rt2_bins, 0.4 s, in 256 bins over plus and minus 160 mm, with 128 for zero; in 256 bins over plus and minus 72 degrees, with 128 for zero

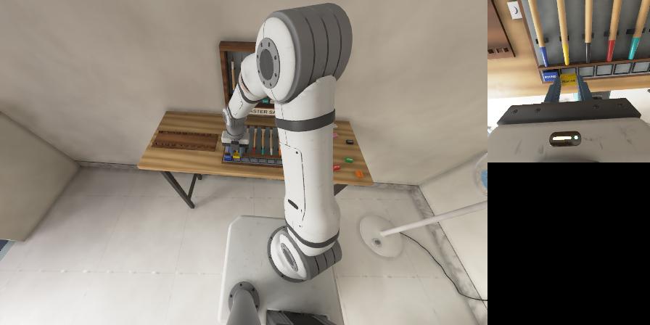R 447 225 49, -1 1 -100, -1 -100 -1, 31. Base. Camera -6 156 655, 55 4 -83, 8 -100 0

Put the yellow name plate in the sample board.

0 129 128 115 128 128 128 253 128 128 128
